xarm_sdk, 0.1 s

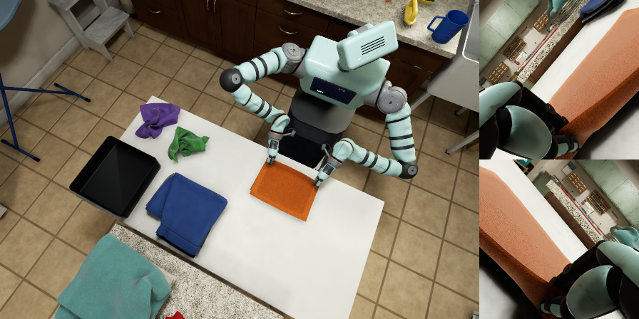R 486 -116 831, 34 5 -94, 93 16 34, 0, tips 12 29 105, 18 41 105, 3 43 106. L 488 110 831, 33 -6 -94, -93 16 -34, 0, tips 13 -31 105, 18 -44 106, 3 -43 105. Base. Camera 972 -49 2014, -34 -16 -93, -45 89 1
right.set_servo_cartesian([485.9, -115.6, 831.0, 160.1, 0.2, 99.8])
right.set_gripper_position(0)
right.move_thumb(12.4, 29.5, 104.9)
right.move_index(18.2, 41.3, 105.3)
right.move_middle(2.7, 42.7, 106.2)
left.set_servo_cartesian([488.5, 110.4, 831.4, -160.3, 0.0, -100.0])
left.set_gripper_position(1)
left.move_thumb(13.4, -30.6, 104.9)
left.move_index(18.1, -43.7, 106.0)
left.move_middle(3.4, -43.0, 105.4)
base.move(0.0, 0.0, 0.0)

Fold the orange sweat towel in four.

right.set_servo_cartesian([484.8, -116.2, 831.5, 160.1, 0.2, 99.8])
right.move_thumb(13.5, 28.5, 102.9)
right.move_index(18.2, 52.3, 105.3)
right.move_middle(3.7, 57.8, 105.2)
left.set_servo_cartesian([488.7, 110.6, 831.5, -160.2, 0.0, -100.0])
left.set_gripper_position(0)
left.move_thumb(13.4, -28.6, 103.9)
left.move_index(18.1, -51.6, 106.0)
left.move_middle(3.4, -56.0, 105.4)
